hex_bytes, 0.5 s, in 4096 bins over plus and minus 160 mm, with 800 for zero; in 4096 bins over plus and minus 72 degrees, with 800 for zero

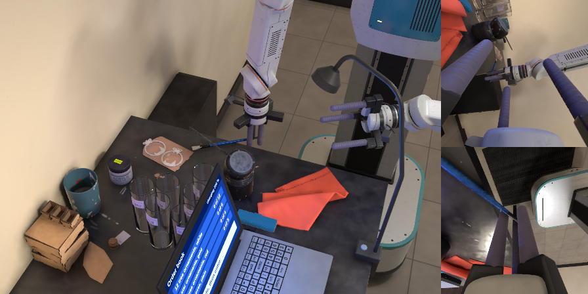R 111 1216 1203, 0 100 0, -24 0 97, 20. L 302 1052 1102, -98 1 -18, -1 -100 0, 100. Camera 1964, 1 72 70, 100 -1 0

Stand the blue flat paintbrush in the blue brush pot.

8038027BD800800800FFF800800800800800800224
